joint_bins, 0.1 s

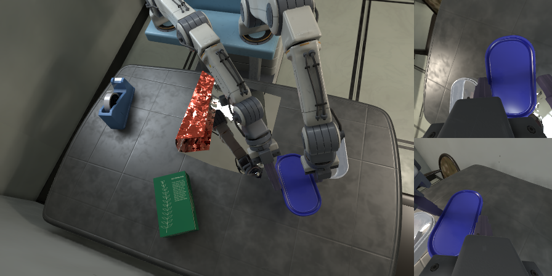R joints -47 69 38 -8 25 20, 832 382 85, 55 51 -66, 58 -81 -13, 0. L joints 27 46 68 -13 57 6, 778 491 86, 6 24 -97, 45 -87 -19, 0. Torso joints 525. Camera 1007 332 830, -33 -24 -91, -31 94 -14

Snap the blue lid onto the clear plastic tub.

128 128 128 128 128 128 0 128 128 128 128 128 128 0 128
